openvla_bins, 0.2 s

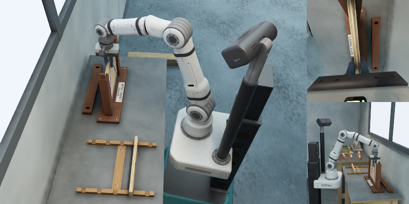R -225 -193 1488, -1 65 76, -100 -5 2, 13. Base. Camera 1242, 1 -65 -76

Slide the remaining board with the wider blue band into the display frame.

128 134 135 128 128 128 3 128 128 128
